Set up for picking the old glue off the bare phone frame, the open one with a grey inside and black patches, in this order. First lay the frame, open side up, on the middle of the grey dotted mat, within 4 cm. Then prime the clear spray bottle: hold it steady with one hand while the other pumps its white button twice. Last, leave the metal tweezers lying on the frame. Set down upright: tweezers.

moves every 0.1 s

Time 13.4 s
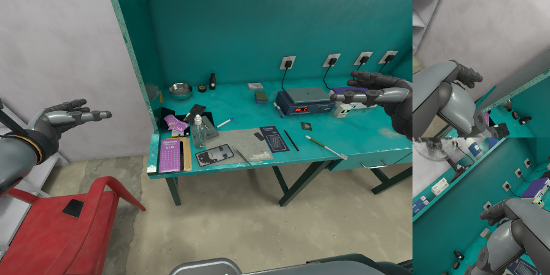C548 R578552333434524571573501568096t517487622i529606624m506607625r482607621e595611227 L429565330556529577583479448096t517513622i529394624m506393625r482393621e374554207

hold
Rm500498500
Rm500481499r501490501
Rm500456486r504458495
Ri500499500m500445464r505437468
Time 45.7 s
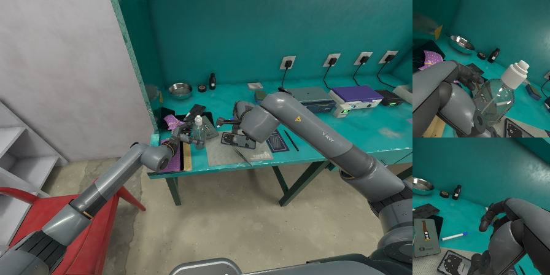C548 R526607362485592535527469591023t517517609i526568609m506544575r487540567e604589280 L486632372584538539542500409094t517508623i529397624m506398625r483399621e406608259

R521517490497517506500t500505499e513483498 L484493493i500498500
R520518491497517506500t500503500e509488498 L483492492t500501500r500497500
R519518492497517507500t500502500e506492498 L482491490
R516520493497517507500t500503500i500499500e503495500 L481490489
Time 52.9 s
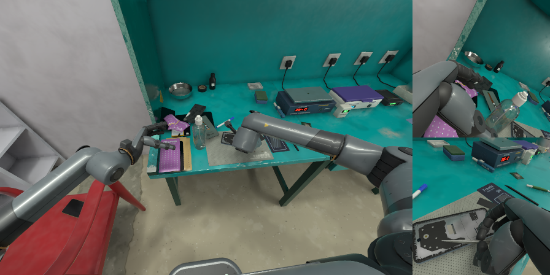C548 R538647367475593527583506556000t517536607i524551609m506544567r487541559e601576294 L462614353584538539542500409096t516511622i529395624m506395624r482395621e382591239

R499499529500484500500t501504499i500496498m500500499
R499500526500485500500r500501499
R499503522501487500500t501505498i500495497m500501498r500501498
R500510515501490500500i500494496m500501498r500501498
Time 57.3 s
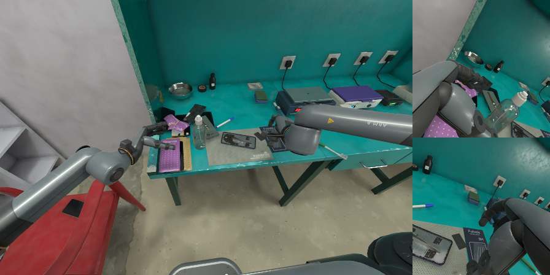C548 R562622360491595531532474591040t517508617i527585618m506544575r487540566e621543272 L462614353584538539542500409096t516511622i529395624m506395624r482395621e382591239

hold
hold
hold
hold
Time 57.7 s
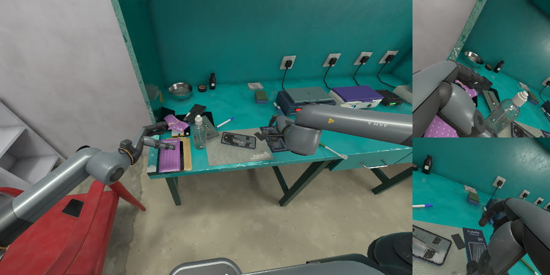C548 R562622360491595531533474591040t517508617i527585618m506544575r487540566e621543271 L462614353584538539542500409096t516511622i529395624m506395624r482395621e382591239

hold
hold
hold
hold
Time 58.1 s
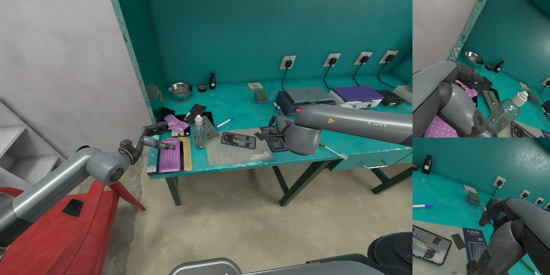C548 R562622360491595531533474591040t517508617i527585618m506544575r487540566e621543271 L462614353584538539542500409096t516511622i529395624m506395624r482395621e382591239

hold
hold
hold
hold
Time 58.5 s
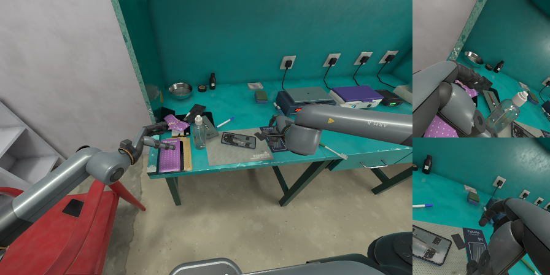C548 R562622360491595531533474591040t517508617i527585618m506544575r487540566e621543271 L462614353584538539542500409096t516511622i529395624m506395624r482395621e382591239

hold
hold
hold
hold
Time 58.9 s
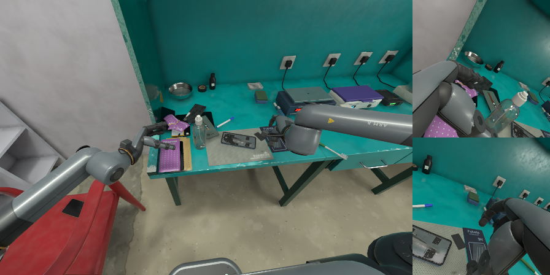C548 R562622360491595531533474591040t517508617i527585618m506544575r487540566e621543271 L462614353584538539542500409096t516511622i529395624m506395624r482395621e382591239

done
